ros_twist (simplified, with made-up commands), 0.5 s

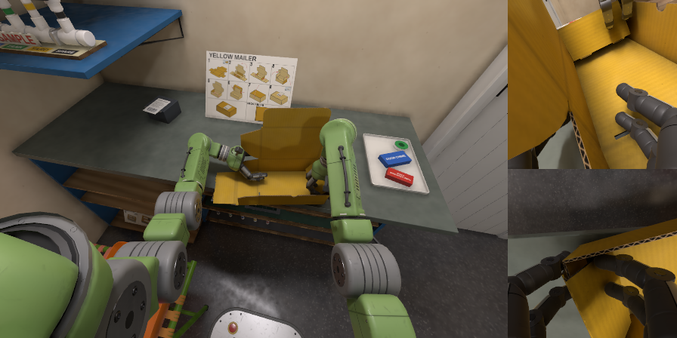R 561 -109 858, 3 -7 -100, 2 100 -7, 22, tips 20 -28 146, 18 10 140, -18 21 142, -18 -21 145. L 629 104 841, 10 -93 -34, -93 4 -37, 47, tips 18 33 147, 18 -31 146, -18 -33 147, -18 35 147. Base. Head 14 50. Camera 107 18 1461, 62 15 -77, 24 -97 0

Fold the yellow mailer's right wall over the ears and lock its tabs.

right_twist: {linear: {x: -0.055, y: 0.013, z: 0.002}, angular: {x: 0.00, y: 0.00, z: -0.26}}
right_gripper: {position: 0.007}
right_thumb: {thumb_x: 0.000, thumb_y: 0.000, thumb_z: 0.000}
right_index: {index_x: 0.000, index_y: 0.000, index_z: 0.000}
right_middle: {middle_x: 0.000, middle_y: 0.000, middle_z: 0.000}
right_ring: {ring_x: 0.000, ring_y: 0.000, ring_z: 0.000}
left_twist: {linear: {x: -0.001, y: 0.000, z: 0.001}, angular: {x: 0.00, y: 0.00, z: 0.00}}
left_gripper: {position: 0.030}
left_thumb: {thumb_x: 0.000, thumb_y: 0.000, thumb_z: 0.000}
left_index: {index_x: 0.000, index_y: -0.005, index_z: 0.003}
left_middle: {middle_x: 0.000, middle_y: 0.000, middle_z: 0.000}
left_ring: {ring_x: 0.000, ring_y: -0.004, ring_z: 0.000}
cmd_vel: {linear: {x: 0.000, y: 0.000}, angular: {z: 0.000}}
head: {pan: 0.00, tilt: 0.00}
